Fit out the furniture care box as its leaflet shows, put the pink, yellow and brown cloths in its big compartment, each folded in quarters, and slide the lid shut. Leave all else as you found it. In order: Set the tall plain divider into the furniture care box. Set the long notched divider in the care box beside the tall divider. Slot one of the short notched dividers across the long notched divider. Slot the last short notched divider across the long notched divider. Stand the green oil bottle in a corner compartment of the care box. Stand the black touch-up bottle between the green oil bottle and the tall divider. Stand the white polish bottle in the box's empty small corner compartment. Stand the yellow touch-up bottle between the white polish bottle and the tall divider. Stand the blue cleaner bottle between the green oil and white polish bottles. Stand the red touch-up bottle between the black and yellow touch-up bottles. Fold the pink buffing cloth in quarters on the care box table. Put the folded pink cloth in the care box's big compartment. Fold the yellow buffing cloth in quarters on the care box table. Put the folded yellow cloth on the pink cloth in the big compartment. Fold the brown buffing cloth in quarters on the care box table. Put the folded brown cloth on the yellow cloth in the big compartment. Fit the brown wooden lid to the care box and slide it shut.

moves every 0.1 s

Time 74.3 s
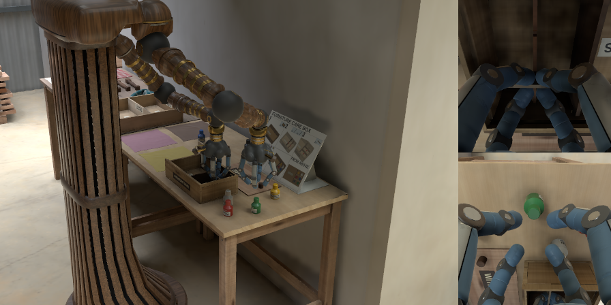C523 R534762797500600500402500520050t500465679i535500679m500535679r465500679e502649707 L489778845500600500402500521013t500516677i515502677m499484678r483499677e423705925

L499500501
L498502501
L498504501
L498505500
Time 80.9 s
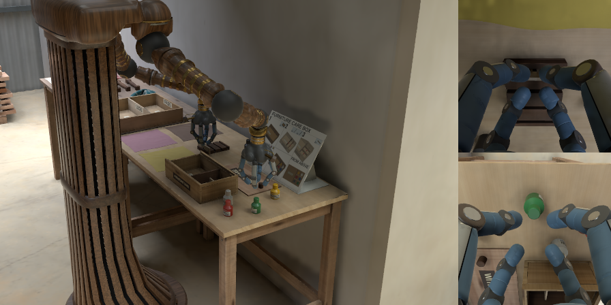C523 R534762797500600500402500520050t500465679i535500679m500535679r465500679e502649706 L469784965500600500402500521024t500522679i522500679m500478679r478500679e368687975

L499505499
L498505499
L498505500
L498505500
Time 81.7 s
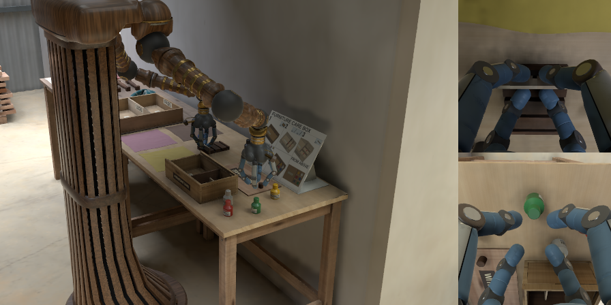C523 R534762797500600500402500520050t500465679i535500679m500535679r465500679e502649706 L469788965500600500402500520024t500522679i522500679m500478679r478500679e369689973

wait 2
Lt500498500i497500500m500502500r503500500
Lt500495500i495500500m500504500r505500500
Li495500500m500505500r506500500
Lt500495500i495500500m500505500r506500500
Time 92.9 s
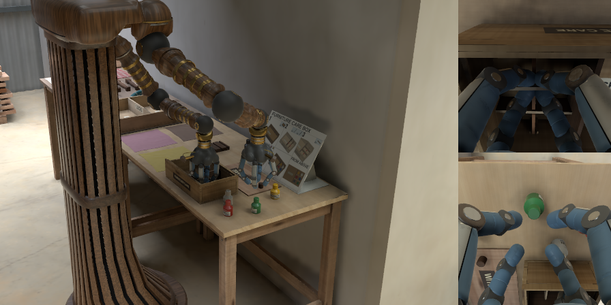C523 R534762797500600500402500520050t500465679i535500679m500535679r465500679e502649707 L476783837500600500402500520007t500513678i512501678m499487677r487499678e415711921

Lt500501500i501500500m500499500r499500500
Lt500501500r499500500
Lt500501499i502499499m501498499r499500499
L498500501t500502500i502499500m501498500r498501500
Lt500505500i507499500m501495500r494501500
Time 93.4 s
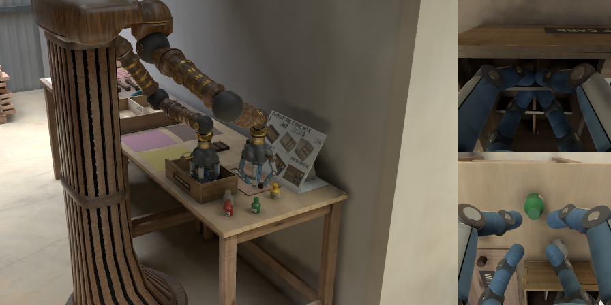C523 R534762797500600500402500520050t500465679i535500679m500535679r465500679e502649707 L476783837500600500402500520012t500516678i514501677m499484678r484498678e415711921

Lt500508501i509499501m501492501r491502500
Lt500506501i507499501m501494501r494501500
hold
hold
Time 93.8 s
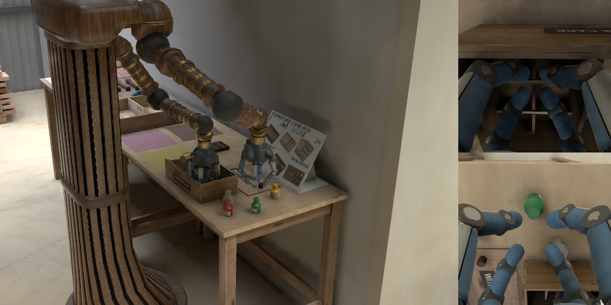C523 R534762797500600500402500520050t500465679i535500679m500535679r465500679e502649707 L476783837500600500402500520026t500523679i522500678m500478678r477500678e414711921

hold
L499491500
L499482500
L499479501
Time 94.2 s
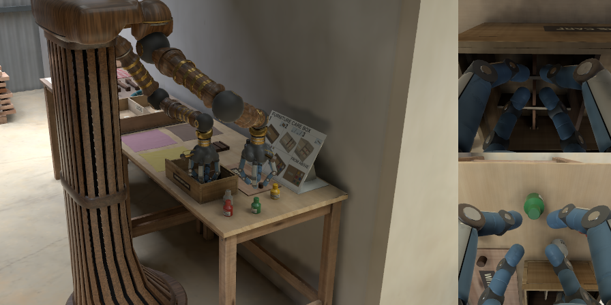C523 R534762797500600500402500520050t500465679i535500679m500535679r465500679e502649707 L476780837500600500402500520026t500523679i523500678m500477678r477500678e415711921

L499480501
L499479503
L500478506
L500478507e508493506
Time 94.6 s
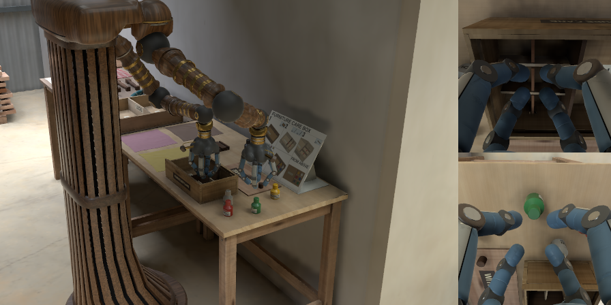C523 R534762797500600500402500520050t500465679i535500679m500535679r465500679e502649707 L477771838500600500402500520026t500523679i523500678m500477678r477500678e416710923

L501480510t500503500i503500500m500496500r497500500
L507487525t500508500i509500500m500491500r491500500
L512493540t500508500m500491500
L514496547
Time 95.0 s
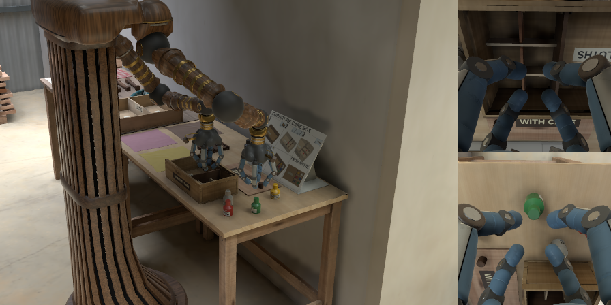C523 R534762797500600500402500520050t500465679i535500679m500535679r465500679e502649707 L480765848500600500402500520040t500530679i529500678m500471678r471500678e415707930

Rt500503500i497500500m500497500r503500500 L514497548e494490527
R499503500t500503499i496500499m500496499r504500499 L514497548e495488526
R499507500t500510496i485500494m500485494r515500494 L515497547e495489524
R499509500t500502499i497500499m500497499r503500499 L514496547e494489522
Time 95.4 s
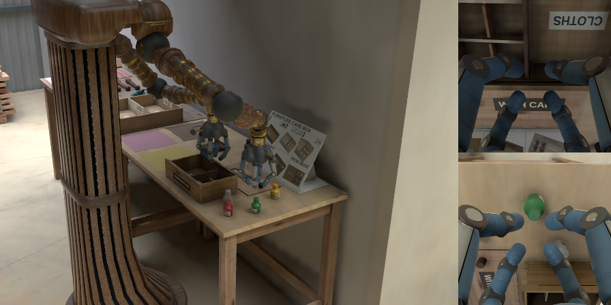C523 R534763797500600500402500520039t500470677i529500677m500529677r471500677e502650707 L486764869500600500402500520044t500532679i531500678m500468679r468500678e411703942

R498509500t500506497i491500496m500491496r509500496 L514496547e495489521
R498508500t500497502i506500503m500506503r494500503 L514496547e495488520
R499508500t500500501i499500500m500499500r501500500 L514497547e496488519
R499508500t500504499i493500498m500493498r507500498 L514496548
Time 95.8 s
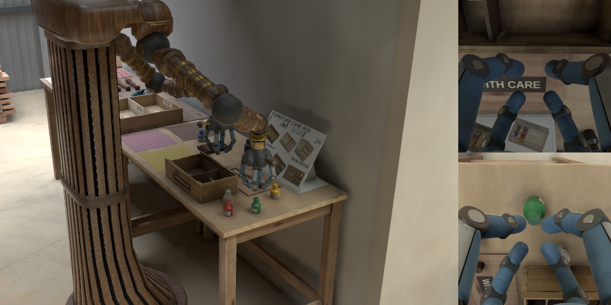C523 R534767797500600500402500520036t500471677i527500677m500527677r473500677e502652708 L493762890500600500402500520044t500532679i532500678m500468679r468500678e408698951

R499509500t500498501i504500502m500504502r496500502 L515497547
R499508500 L516499544
R499508500 L517501540
R499509500 L518502539e506487510
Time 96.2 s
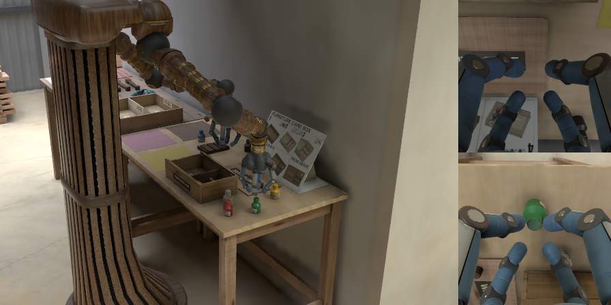C523 R534771797500600500402500520040t500470678i530500678m500530678r470500678e502654709 L500762910500600500402500520044t500532679i532500678m500468679r468500678e407694957

R499509500 L518503539e508487510
R498506500 L518503540e508488508
R498504500 L518502540e508488506
R499504500 L518501540e510487505
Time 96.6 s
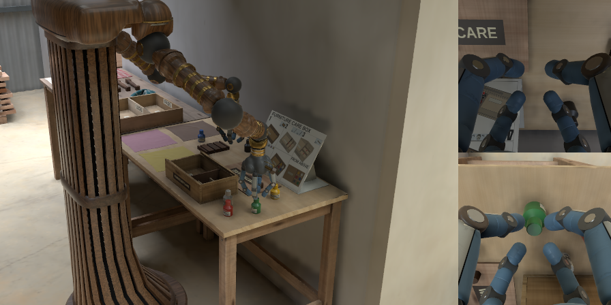C523 R534775796500600500402500520041t500469678i530500679m500530679r470500679e501656709 L508764927499600500402499520044t500532679i532500678m500468679r468500678e409688961

R499504501 L517503539e511488504
R498504501 L518503539e513488503
R498504500 L518502539e514487502
R499504500 L518502539e515487501
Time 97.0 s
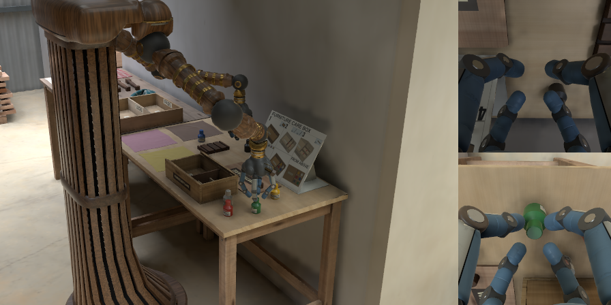C523 R534777797500600500402500520041t500469678i530500679m500530679r470500679e501658710 L516765944499600500402499520044t500532679i532500678m500468679r468500678e414683963

R499504500 L518502540e517486499
R498505500 L517502539
R498504500 L517502537
R498504501 L512506527
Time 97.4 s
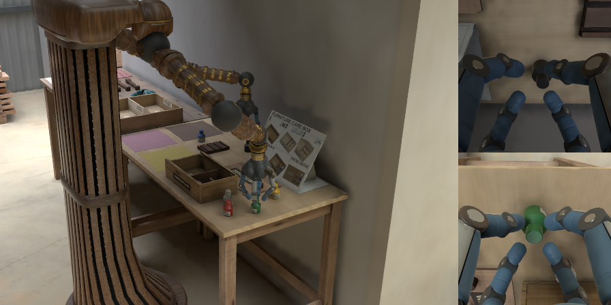C523 R534780797500600500402500520041t500469678i530500679m500530679r470500679e501659710 L524767961499600499402499520044t500532679i532500678m500468679r468500678e422677962

R499504500 L508509516
R499504500 L506511510
R499504500 L505511509
L502507505
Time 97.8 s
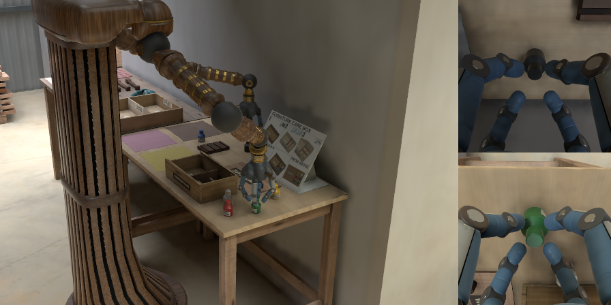C523 R534782797500600500402500520041t500469678i530500679m500530679r470500679e501660711 L528772967499600500402500520044t500532679i532500678m500468679r468500678e427676959

L500502502
hold
hold
hold
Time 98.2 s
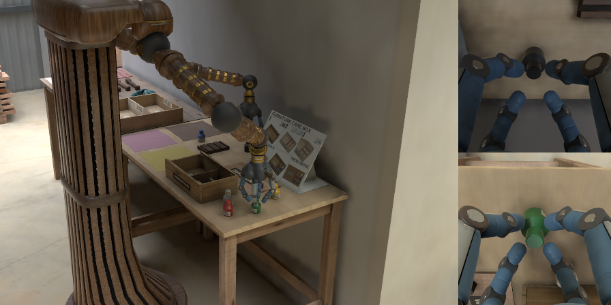C523 R534782797500600500402500520041t500469678i530500679m500530679r470500679e501661711 L529772968500600500402500520044t500532679i532500678m500468679r468500678e427676958

L498499500
Rt500504500i495500500m500495500r505500500
hold
Rt500504500i495500500m500495500r505500500
Rt500504500i495500500m500495500r505500500
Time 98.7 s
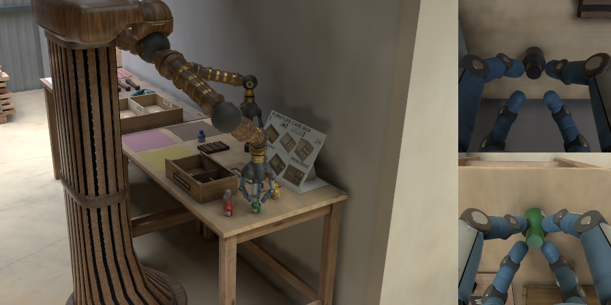C523 R534782797500600500402500520033t500473678i526500679m500526679r474500679e501661711 L529772968500600500402500520044t500532679i532500678m500468679r468500678e427676958

Rt500504500i495500500m500495500r505500500
Rt500504500i495500500m500495500r505500500
Rt500504501i494500500m500495500r506500500
Rt500504501i494500500m500494500r506500500
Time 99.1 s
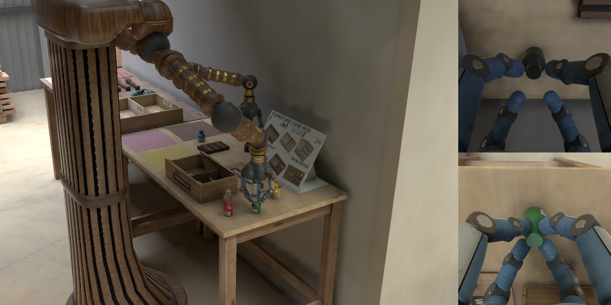C523 R534782797500600500402500520023t500478679i521500679m500521679r479500680e501661711 L529772968500600500402500520044t500532679i532500678m500468679r468500678e427676958

Rt500505500i499500499m500499499r501500499
Rt500503498i494500497m500495497r506500497
Rt500507495i487500493m500488493r513500493
Rt500511494i481500490m500481490r519500490
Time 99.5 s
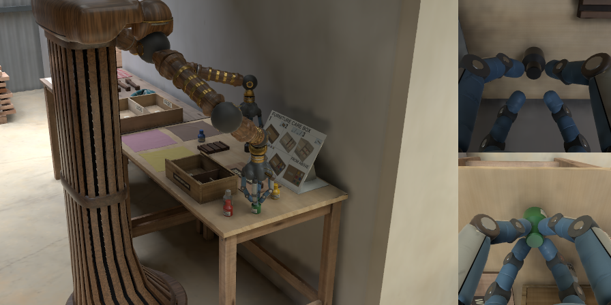C523 R534782797500600500402500520020t500480679i520500679m500520679r480500679e501661711 L529772968500600500402500520044t500532679i532500678m500468679r468500678e427676958

Rt500512493i480500489m500480489r520500489
Rm499481490
Ri481501489m499482490
Rt500511494
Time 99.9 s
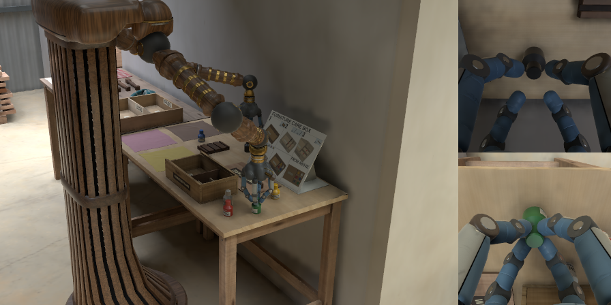C523 R534782797500600500402500520018t500481678i519500679m500519679r481500679e501661711 L529772968500600500402500520044t500532679i532500678m500468679r468500678e427676958

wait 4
R498498501
hold
hold
R499499500
R499498500
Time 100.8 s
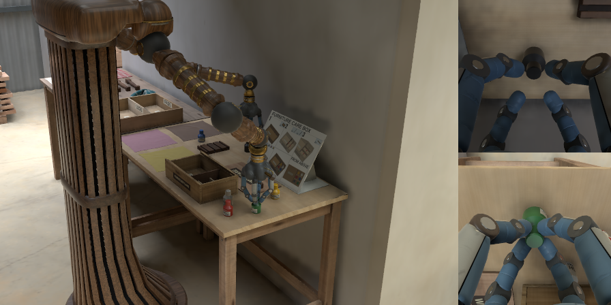C523 R534782797500600500402500520018t500481678i519500679m500519679r481500679e501661711 L529772968500600500402500520044t500532679i532500678m500468679r468500678e427676958

R499492500 L498500500
R499485500 L498502500
R499482500 L498503499
R497480501 L498503499
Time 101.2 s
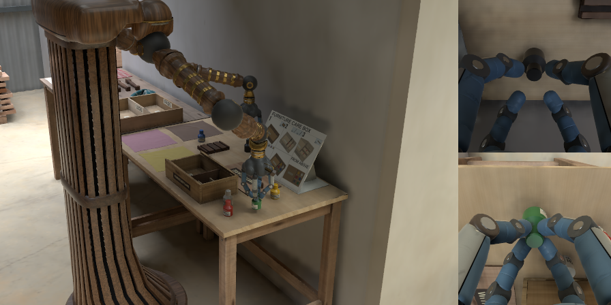C523 R534776797500600500402500520018t500481678i519500679m500519679r481500679e501658710 L529774968500600500402500520044t500532679i532500678m500468679r468500678e427676958

R492476504 L498502500
R488472507 L499502500
R485470508 L499502500
R483471509499500501500 L498503499
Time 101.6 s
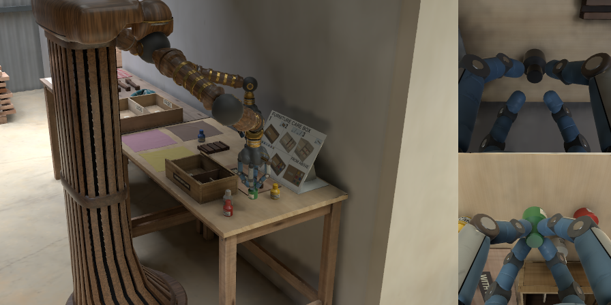C523 R529764799500600500402500520018t500481678i519500679m500519679r481500679e502652708 L529775968500600500402500520044t500532679i532500678m500468679r468500678e428677957

R477478513497500502500 L498503500
R470485519495500503500 L498503500
R467488522494500504500 L499503501
R467488521494500505500 L499503501
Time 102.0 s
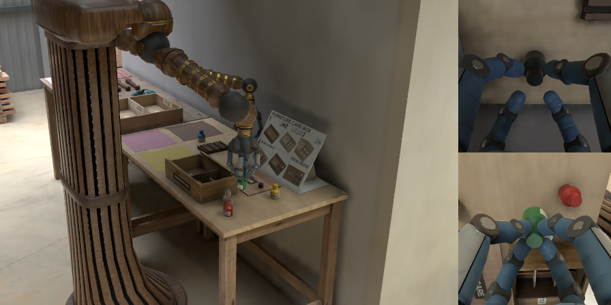C523 R517757807496600493402498520018t500481678i519500679m500519679r481500679e507652713 L529777968500600500402500520044t500532679i532500678m500468679r468500678e428677956

R466488521494500505500i481502489 L498502500
R466488520494500504500 L498502499
R466488520494500504500e518514530 L498503500
R467489521494500504500 L498503500
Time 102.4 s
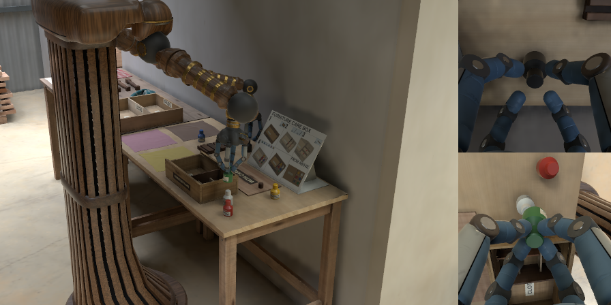C523 R502753815490598484402494521018t500481678i519500679m500519679r481500679e515656724 L529778968500600500402500520044t500532679i532500678m500468679r468500678e429678955

R469494520495500504500 L498503500
R472500517496500503500 L498503500
R473503516497500502500 L498503500
R473503516497500502500 L498502499
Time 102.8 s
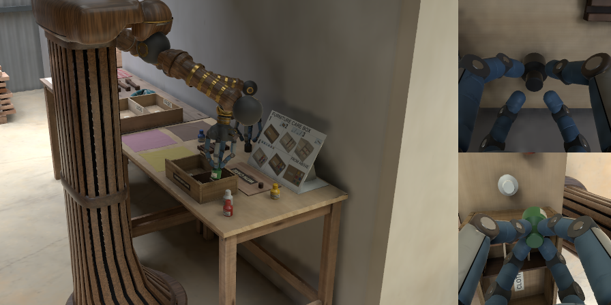C523 R490753822487597478403491521018t500481678i519500679m500519679r481500679e519662736 L529780968500600500402500520044t500532679i532500678m500468679r468500678e429678955

R473503516497500503500 L498502499
R473503517497500503500 L498503500
R474503517496500502500 L498503500
R476503515497500502500 L498503500
